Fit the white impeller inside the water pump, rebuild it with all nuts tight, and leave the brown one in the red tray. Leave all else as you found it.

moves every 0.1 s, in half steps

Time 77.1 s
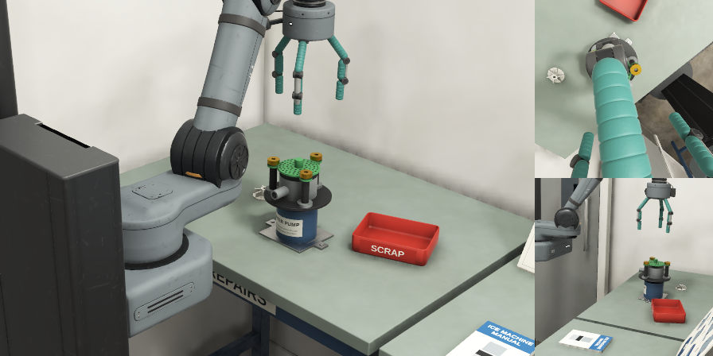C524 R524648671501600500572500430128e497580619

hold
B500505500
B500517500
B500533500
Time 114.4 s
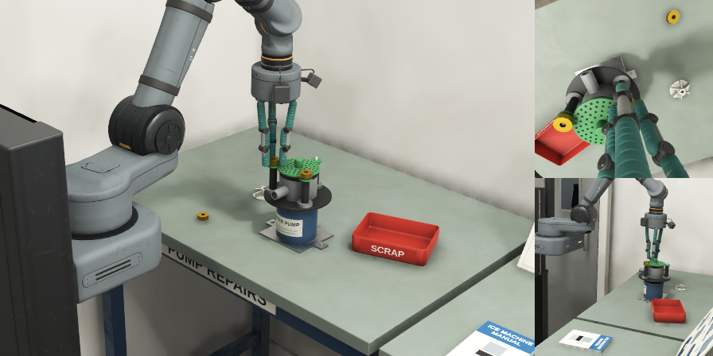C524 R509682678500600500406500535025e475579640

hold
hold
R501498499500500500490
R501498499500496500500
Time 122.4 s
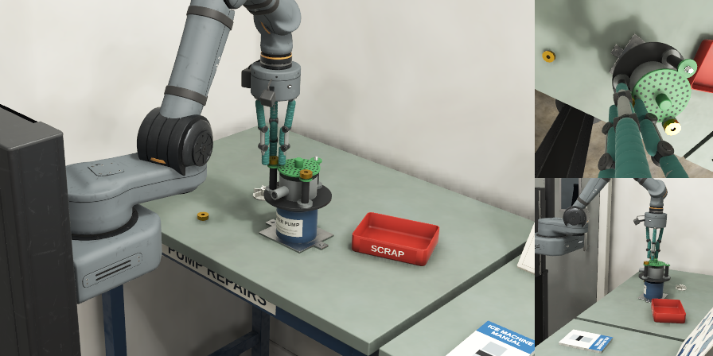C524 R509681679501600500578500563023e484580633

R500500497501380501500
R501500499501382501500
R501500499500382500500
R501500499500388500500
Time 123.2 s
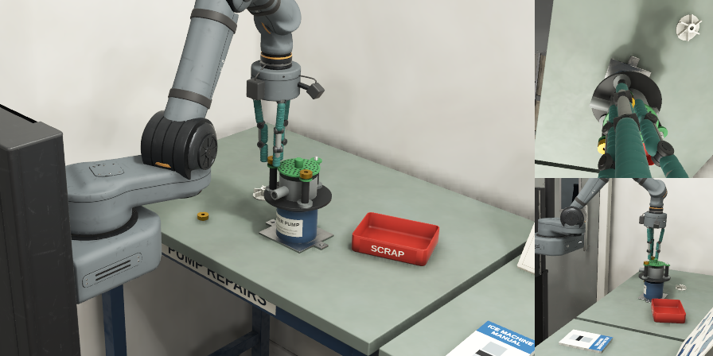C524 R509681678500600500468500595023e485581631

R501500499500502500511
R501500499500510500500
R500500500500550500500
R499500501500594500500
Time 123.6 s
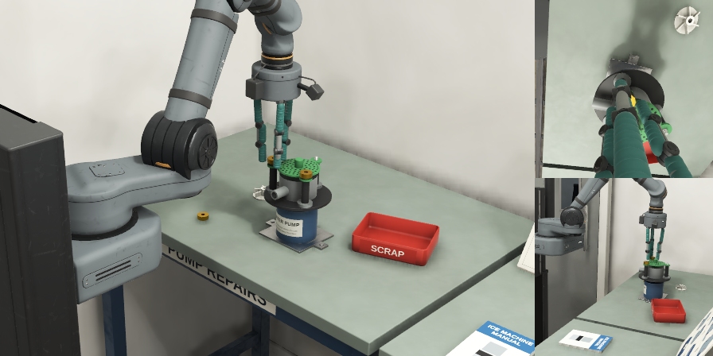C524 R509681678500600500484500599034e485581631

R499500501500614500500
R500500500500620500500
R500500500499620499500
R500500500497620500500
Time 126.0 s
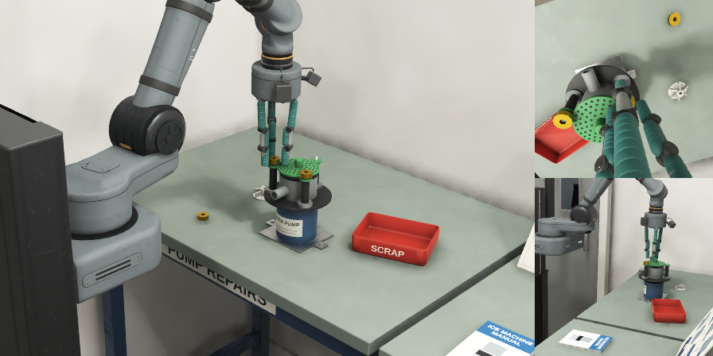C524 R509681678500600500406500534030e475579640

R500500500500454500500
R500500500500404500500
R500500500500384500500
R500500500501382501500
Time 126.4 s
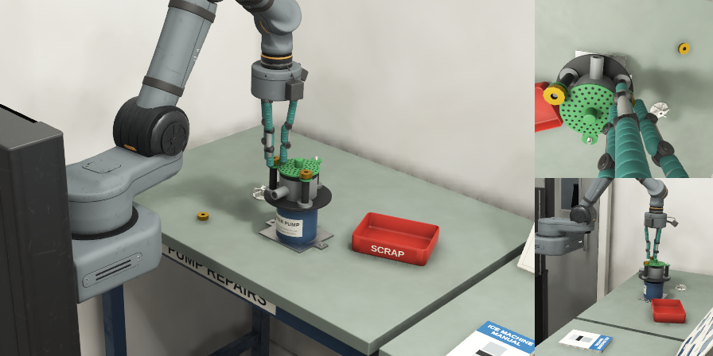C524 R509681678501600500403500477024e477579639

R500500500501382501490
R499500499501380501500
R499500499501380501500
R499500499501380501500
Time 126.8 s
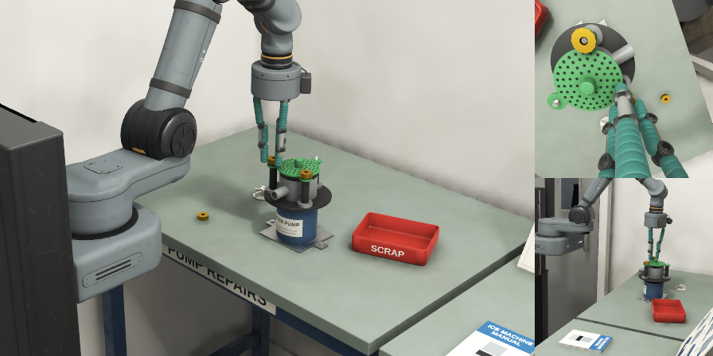C524 R509681679501600500457500409023e479579637

R499500499501382501500
R500500497501382501500
R500500497500382500500
R500500497500382500500
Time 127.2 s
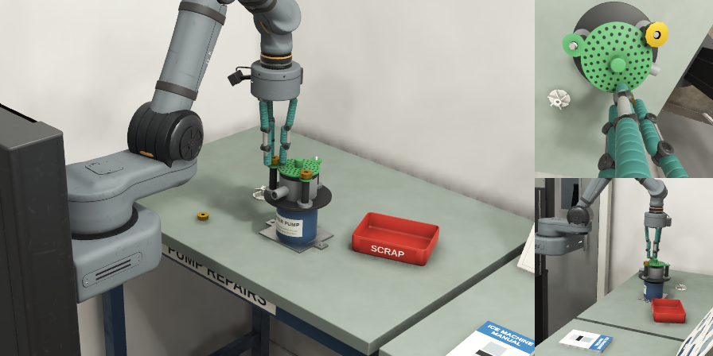C524 R509681679501600500545500411023e480579635

R500500497500382503500
R500500497499380501500
R501500499500380500500
R501500499501382501500
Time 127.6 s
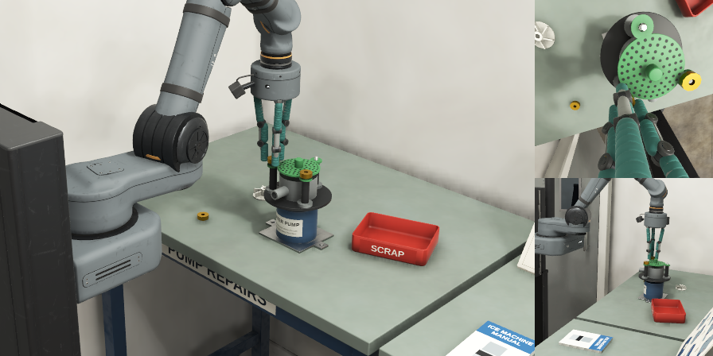C524 R509681679500600500598500479023e482580634

R501500499500380500500
R501500499500380500500
R501500499500380500500
R501500499500382500500
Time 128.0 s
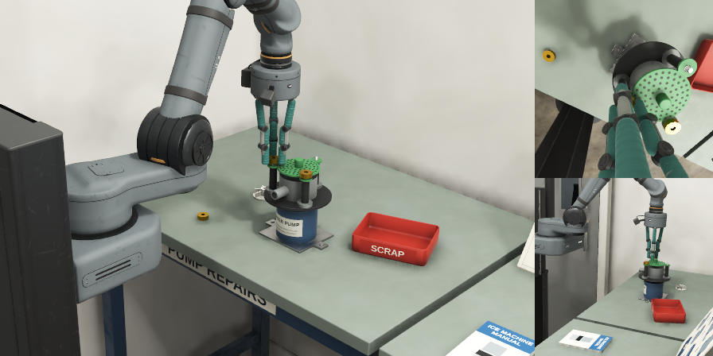C524 R509681678501600500577500563023e484580633

R501500499501382501500
R501500499501382501500
R500500500500380500500
R500500500500388500500
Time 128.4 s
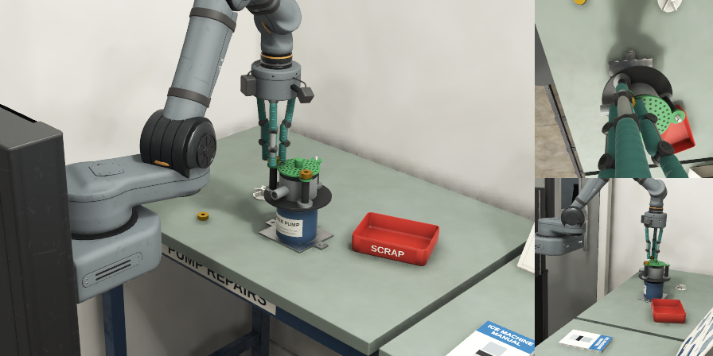C524 R509681678500600500499500600023e485581632

R500500500500432500500
R500500500500474500500
hold
hold
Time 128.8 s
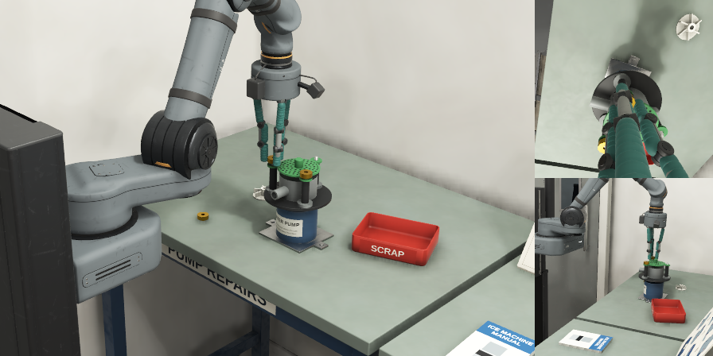C524 R509681678500600500468500595023e485581631

R500500500500500500511
R500500500500510500500
R500500500500552500500
R500500500500594500500
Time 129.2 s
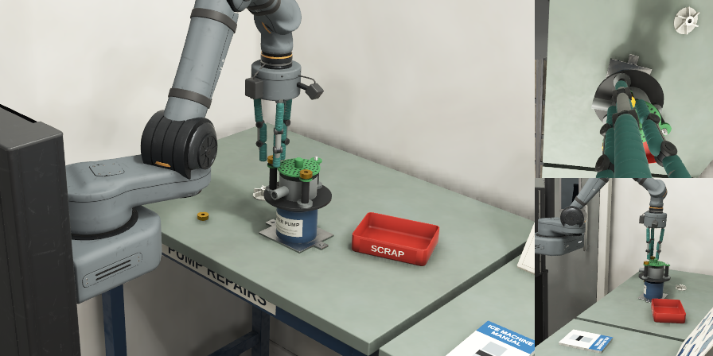C524 R509681678500600500484500599034e485581631

R500500500500614500500
R500500500500618500500
R500500500500620500500
R500500500497620500500
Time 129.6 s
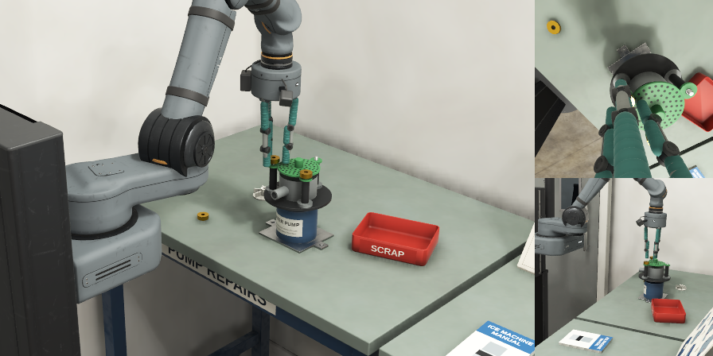C524 R509681678500600500566500575035e484580632

R500500500497620500500
R501500501500620500500
R500500500501620499500e499498499
R500500500499618499500
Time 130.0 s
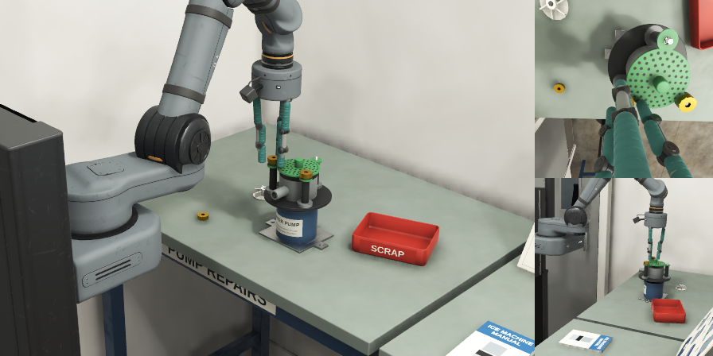C524 R509681678500600500600500495035e483580633

R500500500499618499500
R500500500500620500500
R500500500500620500500
R500498500500620500500
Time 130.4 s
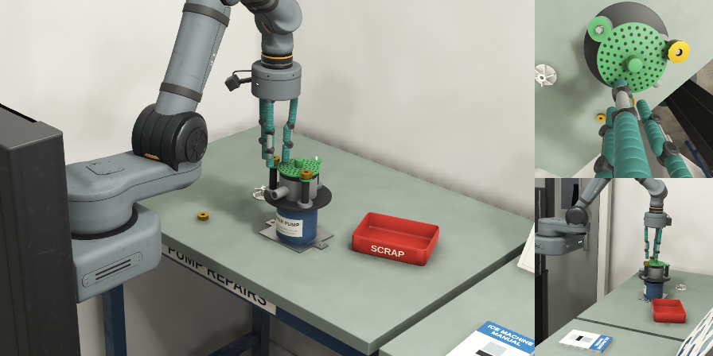C524 R509681678500600500558500419035e482579635

R500500500499618499500
R499500501499618499500
R499500501500618500500
R500500500500618500500
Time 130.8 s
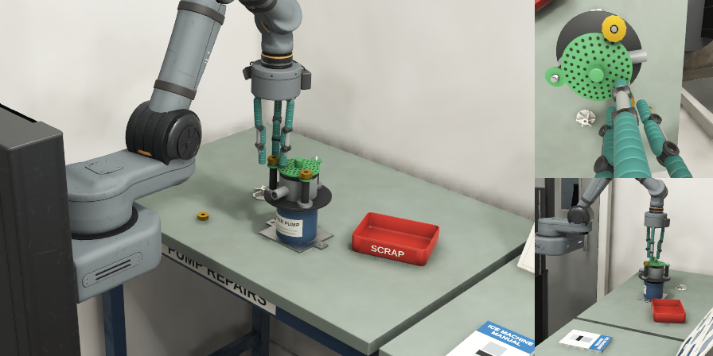C524 R509681678500600500472500404035e480579636

R501500499499618499500
R500500500499620499500
R499500501499618499500
R500500500499610499482
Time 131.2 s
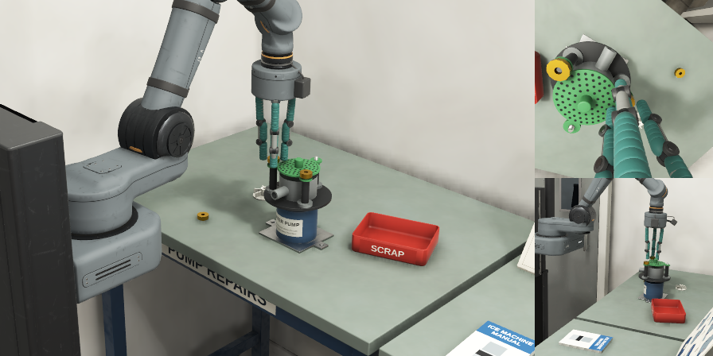C524 R509681678500600500408500461035e477579638

R500500500500570500500
R500500500500516500500
R501500499500452500500
R500500500500404500500
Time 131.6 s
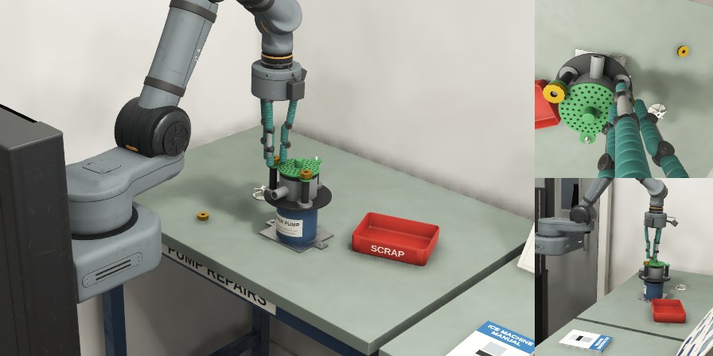C524 R509681678500600500403500476024e477579638

R500500500500384500500
R500500500500382500500
R500500500501380501490
R500500500501382501500
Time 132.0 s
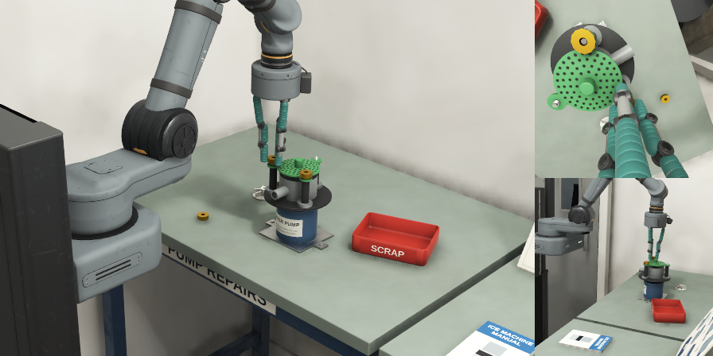C524 R509681678500600500457500410024e479579637

R500500500501380501500
R500500500501382501500
R500500500501380501500
R499500499501382501500
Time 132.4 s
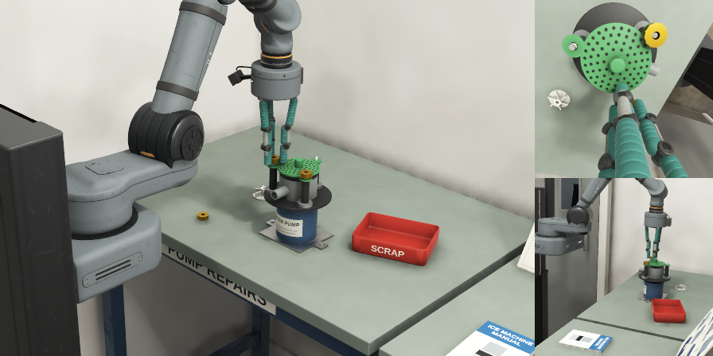C524 R509681678501600500544499410023e481579635

R499500499501382501500
R499500499500380503500
R499500499500380503500
R499500499500382503500
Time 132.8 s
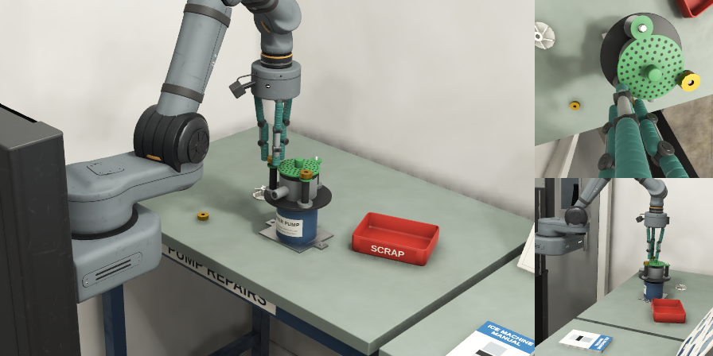C524 R509681679501600500598499479023e483580634

R499500499500382500500
R500500497500380500500
R500500497499382501500
R500500497500382500500
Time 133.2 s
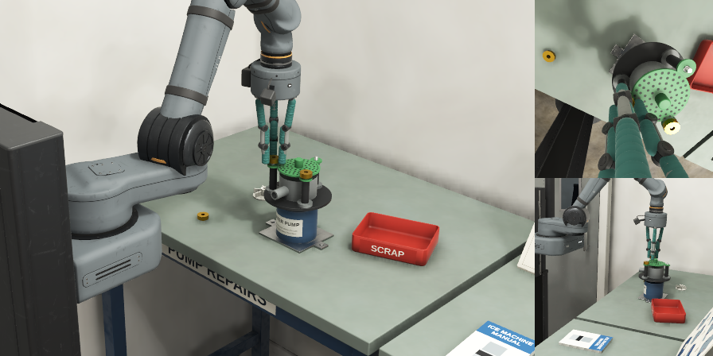C524 R509681679501600500578500563023e484580633

R500500497501380501500
R500500497499380501500
R500500497500382500500
R501500499501390501500
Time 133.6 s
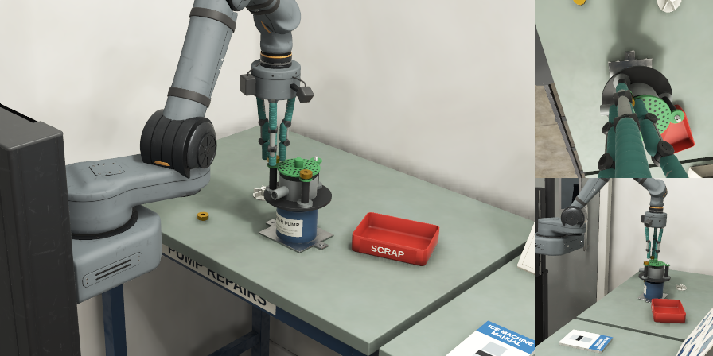C524 R509681679501600500499500600023e485581631

R501500499499430501500
R501500499500474500500
hold
hold
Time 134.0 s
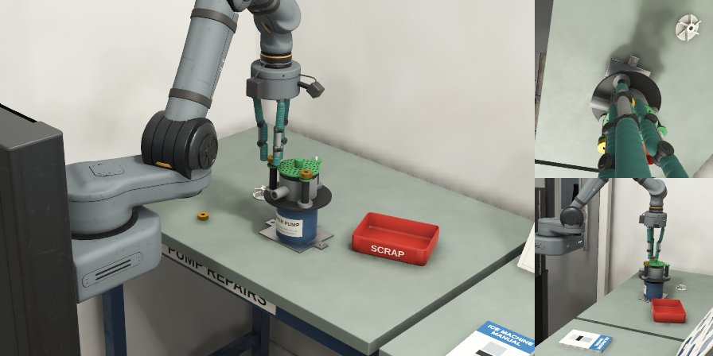C524 R509681679500600500468500595023e485581631

R501500499500502500511
R501500499500510500500
R501500499500550500500
R500500500500594500500
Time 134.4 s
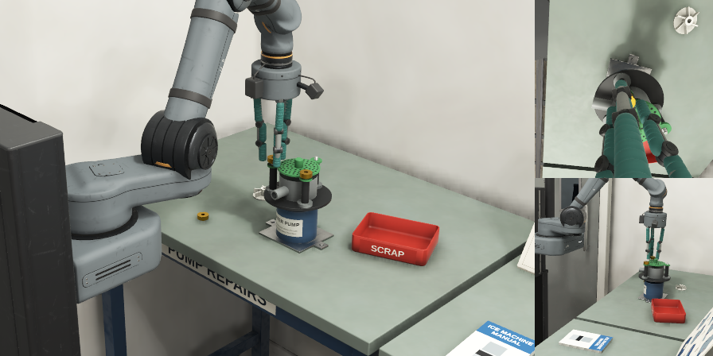C524 R509681678500600500484500599035e485581631

R499500501499614501500
R499500501499620501500
R500500500499620499500
R500500500499620499500
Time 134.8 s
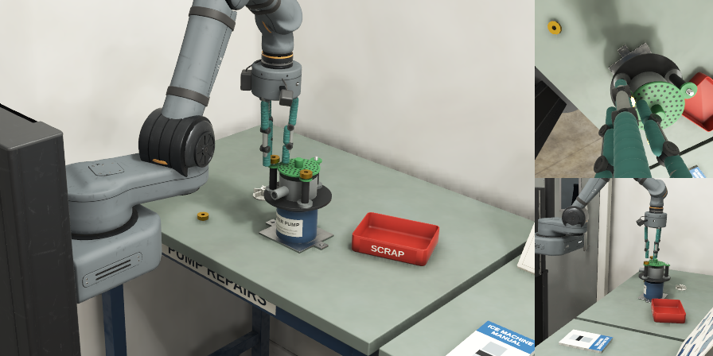C524 R509681678500600500566500575035e484580632

R500498500499618499500
R500500500500618500500
R500500500500618500500
R500500500499618499500
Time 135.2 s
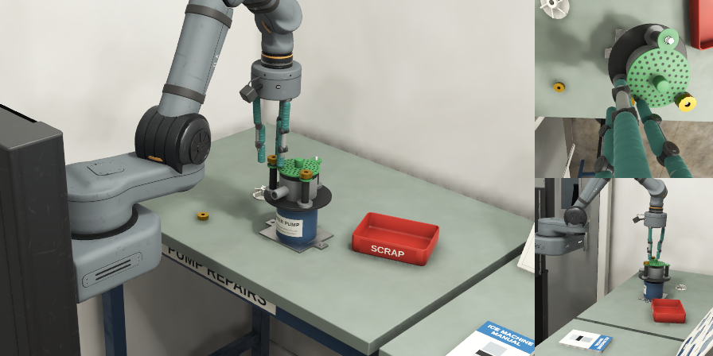C524 R509681678500600500600500496035e483580633

R499500501499620499500e497500503
R499500501500618500500
R501500499500618500500
R501500499500620500500
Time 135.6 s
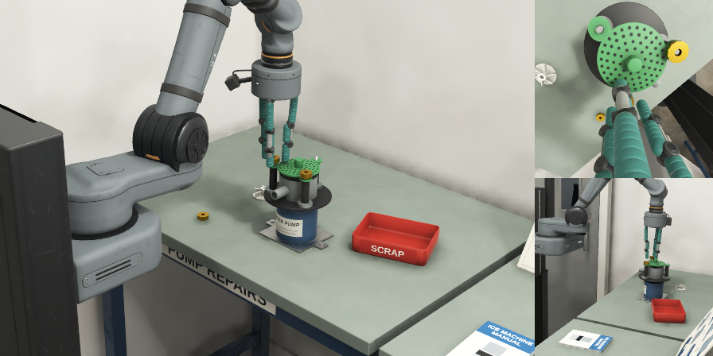C524 R509681678500600500559500419035e482579634

R499500501499620499500
R499500501499620499500
R500500500500620500500
R501500499500620500500
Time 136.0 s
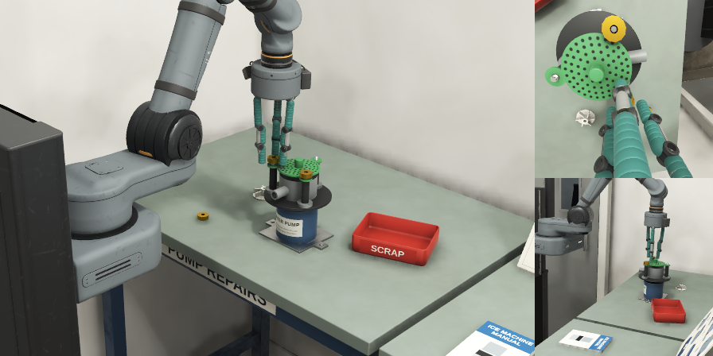C524 R509681678500600500473500404035e480579636

R500500500499618499500
R499500501499618499500
R499500501499618499500
R500500500499610499481
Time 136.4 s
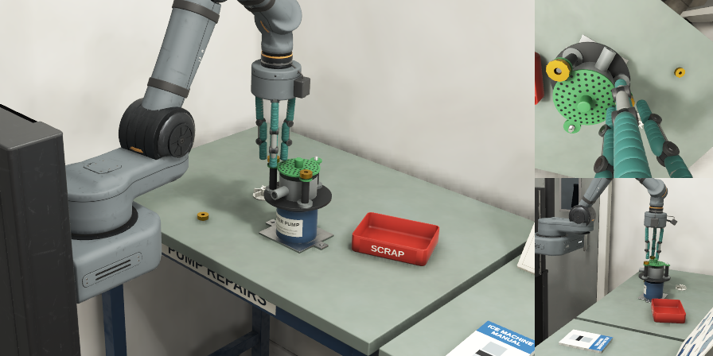C524 R509681678500600500407500462035e478579638

R500500500500566500500
R500500500500514500500
R501500499500454500500
R501500499500404500500
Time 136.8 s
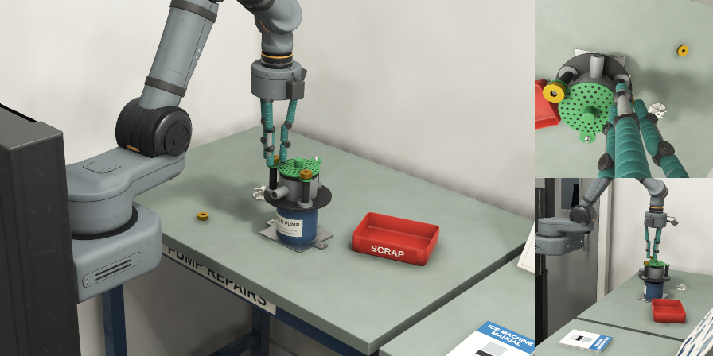C524 R509681678500600500403500477024e477579638

R501498499500382500500
R501498499500382500500
R501498499501382501500
R501498499501382501500
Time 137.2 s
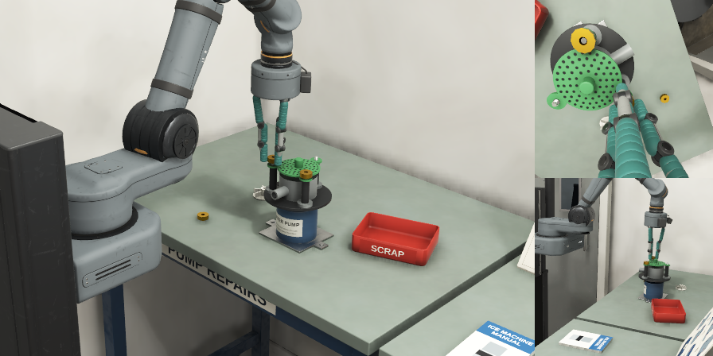C524 R509681678500600500457500410024e479579637

R500498500501382501500
R500498500501382501500
R500498500501382501500
R500498500501380501500
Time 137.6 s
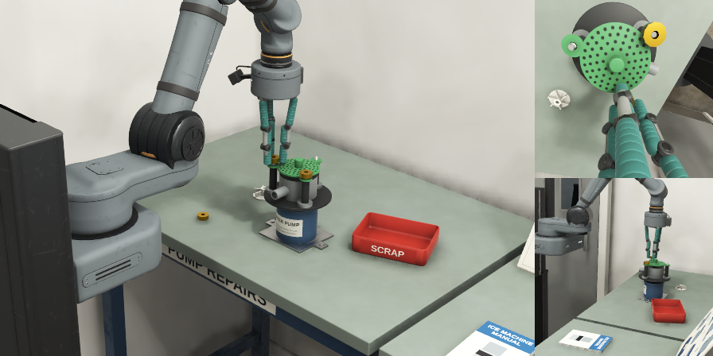C524 R509681678500600500544500410023e481579635

R500498500501380501500
R500498500501380501500
R500498500501382501500
R500498500500380500500
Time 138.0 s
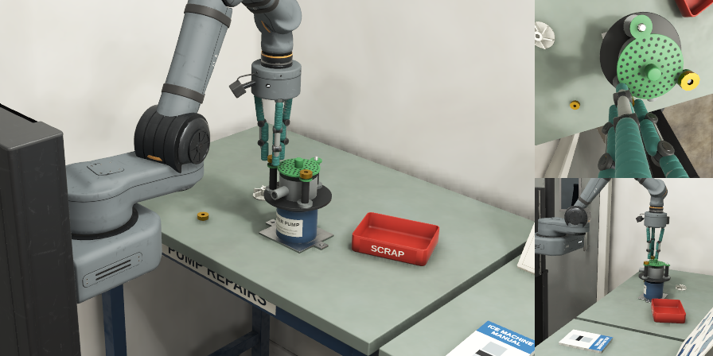C524 R509680678500600500598500479024e483580633

R500500500500382500500
R499500499501380501500
R499500499501380501500
R499500499501382501500
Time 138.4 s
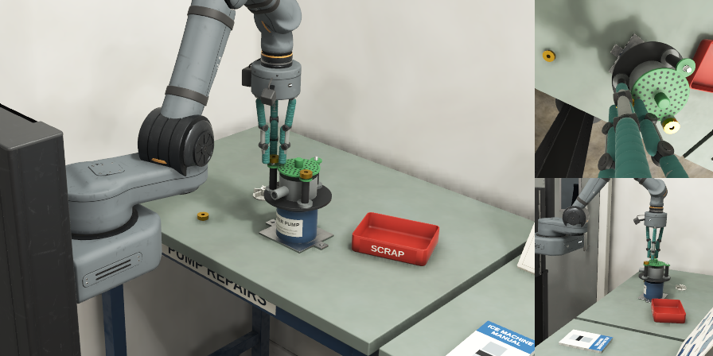C524 R509680678500600500578500563023e484580632

R499500499500380500500
R499498499500380500500
R499496499501382501500
R499492499501390501500
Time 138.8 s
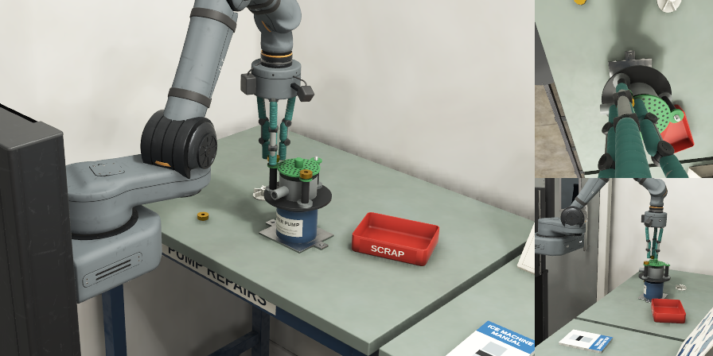C524 R509680678500600500499500600023e485581631

R500494497500430500500
hold
hold
R501500501500500500500
